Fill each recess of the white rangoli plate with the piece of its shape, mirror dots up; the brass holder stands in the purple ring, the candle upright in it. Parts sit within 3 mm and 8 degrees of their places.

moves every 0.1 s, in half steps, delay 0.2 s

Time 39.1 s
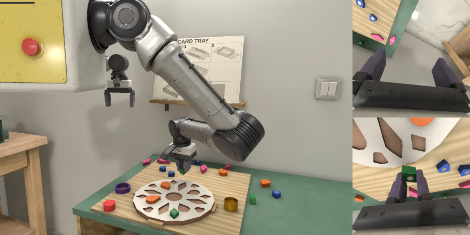C511 R506596471509598515414500550022e539539392 L437536501500600500400500505094e356499494

R483522491e490508497
R496516496
R502506500
hold
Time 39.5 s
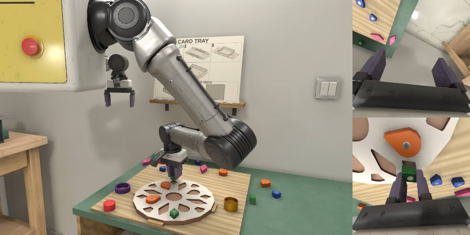C511 R499600468509599515415500553022e533543390 L437536501500600500400500505094e356499494

hold
hold
R500502500
R498508500
R498510500
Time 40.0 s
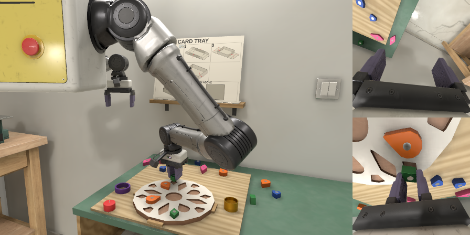C511 R499601468509599515415500553022e533543390 L437536501500600500400500505094e356499494

R500510502
R500508502
R500508500
R500508498
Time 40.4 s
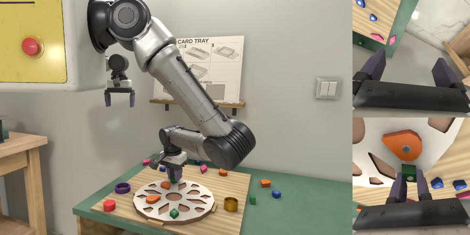C511 R499603468509599515415500553022e533544390 L437536501500600500400500505094e356499494

R500508498
R500508500
hold
hold
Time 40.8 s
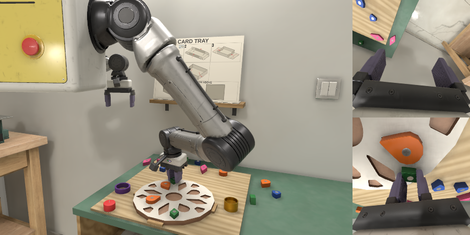C511 R499605468509599515415500553022e532544390 L437536501500600500400500505094e356499494

R500500500
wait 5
R500500500500500500510
R500500500500500498506
hold
R500500500500500500500
R500490500
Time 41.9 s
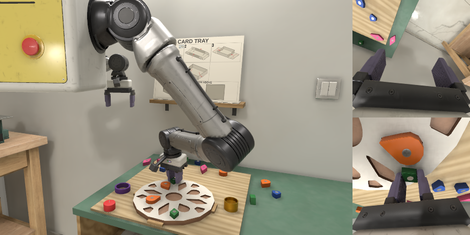C511 R499605468510598515415500553029e532544390 L437536501500600500400500505094e356499494

R500472500
R503460514500498500500
R508458539500496500500
R510464569500492500509
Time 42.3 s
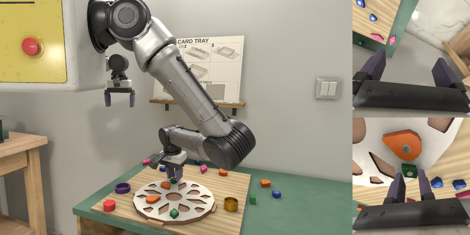C511 R499602468509598515415500553028e533544390 L437536501500600500400500505094e356499494

R512470591500490500500
R515478601500490500500
R517486605500490500500
R517492605500490500500
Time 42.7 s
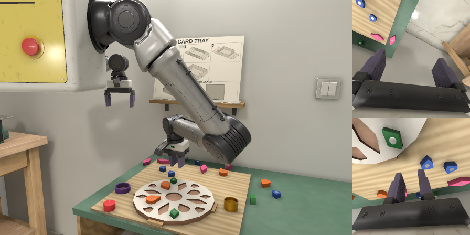C511 R501594481509598515413500549028e533544401 L437536501500600500400500505094e356499494

R515498605500490500500
R515502605500490500500
R515508605500488500500
R517514603502488500500
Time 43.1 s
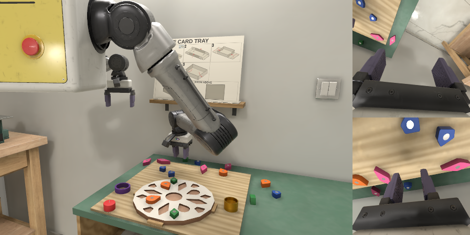C511 R505593506507599515409500541037e529545419 L437536501500600500400500505094e356499494

R517520601502490500500
R514526589502492500500
R511530575502492500500
R509532553500494498500
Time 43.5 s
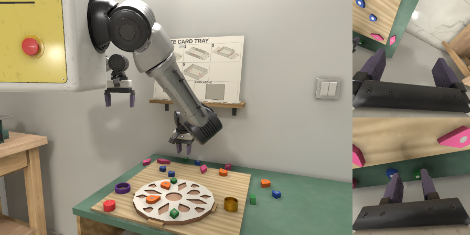C511 R509596528506599516406500534037e521542438 L437536501500600500400500505094e356499494

R507530536500496498500
R504522520
R501510506502498500500
hold
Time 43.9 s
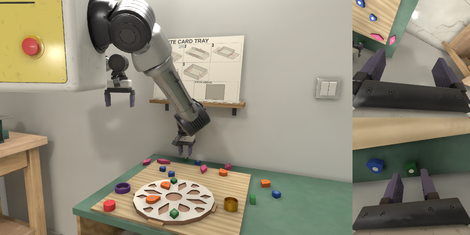C511 R511602539505599516405500530037e513539451 L437536501500600500400500505094e356499494

hold
hold
R502514502500502500500
R504526502
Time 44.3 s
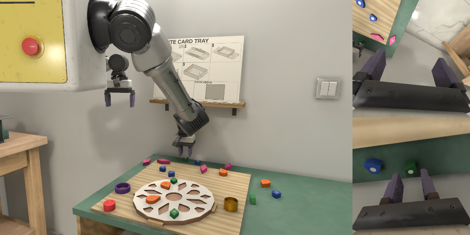C511 R511603539505598517404500529037e512539452 L437536501500600500400500505094e356499494

R500526500500502500500
R500520500
R500516500
R500510500
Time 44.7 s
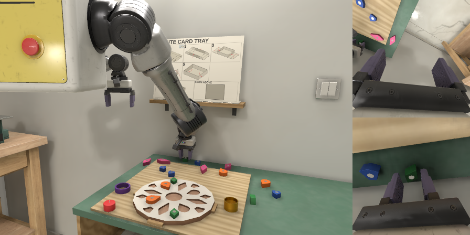C511 R511607539505598517405500531037e510539453 L437536501500600500400500505094e356499494

R500504500
hold
hold
R500500500500500500463
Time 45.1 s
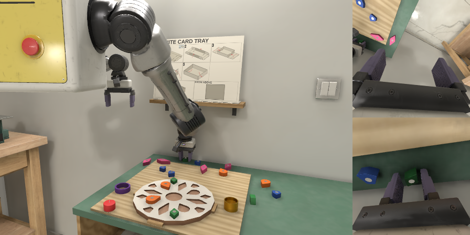C511 R511609539505598517405500531037e509539454 L437536501500600500400500505094e356499494

hold
hold
hold
hold
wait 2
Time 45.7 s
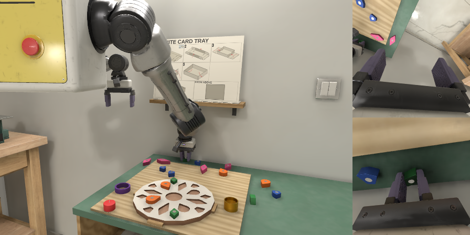C511 R511609539505598517405500531024e509539454 L437536501500600500400500505094e356499494

hold
R500496500
R500478500
R500460496
R492456477500506500500
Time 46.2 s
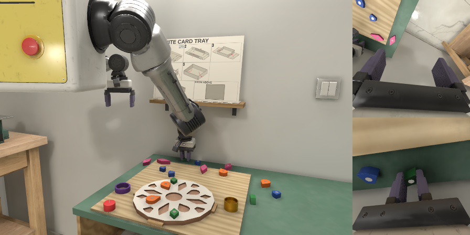C511 R511609539505598517405500531022e509539454 L437536501500600500400500505094e356499494

R480460452500510500500
R471468426498514500500e542520432
R466472413498516500500
R464478407500516500500
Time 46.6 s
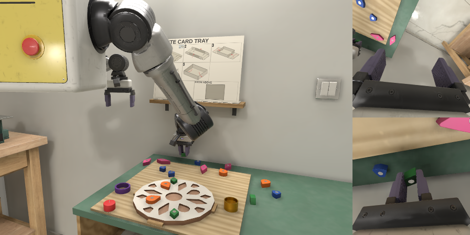C511 R508599532507598517406500535022e515541446 L437536501500600500400500505094e356499494

R461484403500516502500
R463488401498518502500
R463490403498518500500
R463492403498518500500
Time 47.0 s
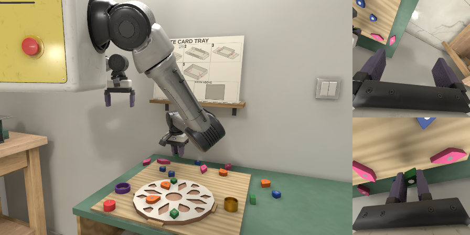C511 R501595515508598516411500545022e522546430 L437536501500600500400500505094e356499494

R461496403498518500500
R461498401500518500500
R461498403500516500500
R463500403500516500500
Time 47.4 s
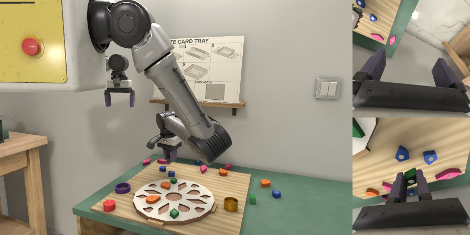C511 R493593495510598514418500557022e524549414 L437536501500600500400500505094e356499494

R463502403498518500500e496506430
R461506403498518500500
R461506405500516500500
R461510403500516500500
